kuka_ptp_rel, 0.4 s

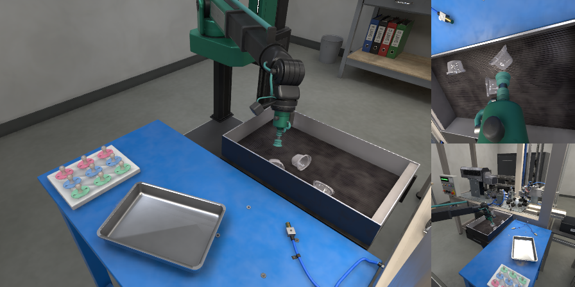R joints -57 90 150 145 -9 -72 59, 526 689 71, 29 19 -94, 3 -98 -19, 40. Torso joints 538. Camera 1098 1010 565, -57 -55 -61, -70 72 1

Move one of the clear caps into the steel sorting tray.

PTP_REL {A1 0.19, A2 -0.50, A3 1.0, A4 1.0, A5 0.29, A6 0.58, A7 -0.12}
GRIP(0.0)
